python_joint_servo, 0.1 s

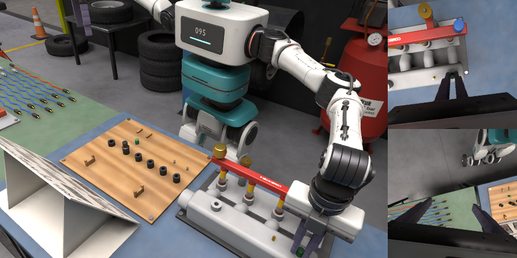R joints 166 74 -138 97 -69 114 -145, 350 -460 308, 0 0 -100, 26 97 0, 128. L joints 86 63 -81 47 85 -93 -9, 490 611 93, 0 0 -100, -13 99 0, 14. Torso joints 389. Base. Camera 896 636 651, -61 -53 -60, -67 74 4
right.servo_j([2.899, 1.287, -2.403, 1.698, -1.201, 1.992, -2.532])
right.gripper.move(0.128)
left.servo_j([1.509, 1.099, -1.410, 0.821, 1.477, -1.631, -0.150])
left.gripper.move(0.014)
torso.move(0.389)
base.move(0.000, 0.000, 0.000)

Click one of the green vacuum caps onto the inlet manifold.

right.servo_j([2.899, 1.288, -2.404, 1.699, -1.202, 1.991, -2.531])
left.servo_j([1.513, 1.097, -1.410, 0.818, 1.475, -1.634, -0.151])
left.gripper.move(0.026)
